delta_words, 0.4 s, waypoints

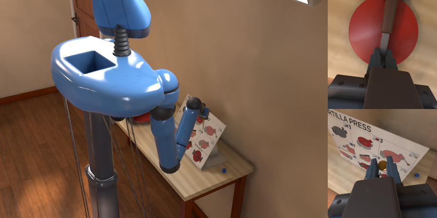R 230 1064 1708, 32 71 63, 89 0 -45, 21. L -179 1309 2147, 30 93 23, 59 0 -81, 13. Base. Camera 1375, 0 51 86, 100 -1 0

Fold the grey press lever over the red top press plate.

R right 0 close 21 L left 5 down 1 near 4 tipleft 1 open 19 B500500500
